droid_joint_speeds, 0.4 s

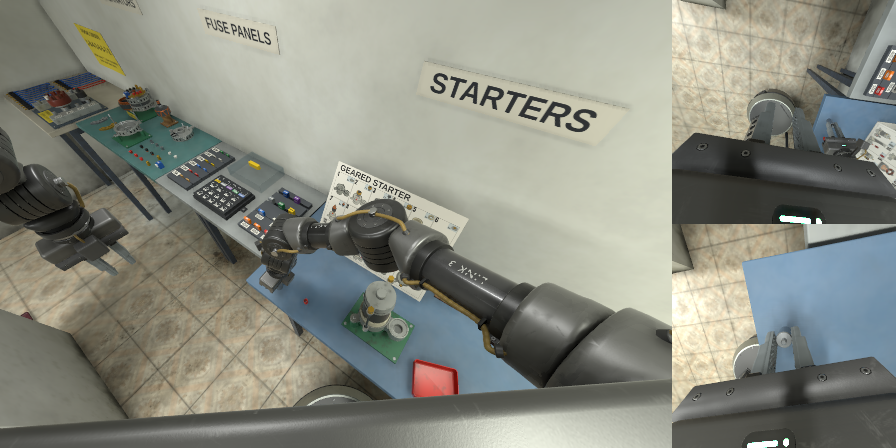R joints 66 -20 -114 48 -50 -11 104, 492 158 40, 14 22 -97, 82 -57 -1, 21. L joints -46 126 25 119 -55 9 10, 424 441 301, 0 0 -100, 72 -69 0, 26. Torso joints 935. Base. Camera 126 -4 775, 62 -4 -78, -6 -100 0

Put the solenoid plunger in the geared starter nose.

[0.11, 0.09, 0.11, 0.26, -0.12, -0.08, 0.11, 0.85, 0.00, 0.00, 0.00, 0.00, 0.00, 0.00, 0.00, 0.77, 0.000, 0.000, 0.000, 0.000]
